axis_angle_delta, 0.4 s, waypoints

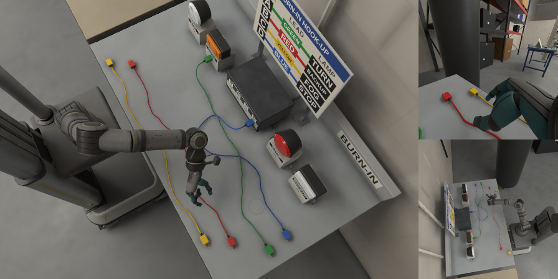R 332 -463 86, 20 -63 -75, -95 -32 2, 24, tips 13 14 104, 13 64 105, 5 36 62. Base. Camera 262 -629 1255, 15 28 -95, 87 -49 0

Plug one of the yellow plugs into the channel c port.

position: -5.7 -5.3 -2.2; rotation: -0.19 -0.10 -0.98 17.9; thumb: 0.0 0.0 0.0; middle: 0.0 0.0 0.0
base: 0.0 0.0 0.0
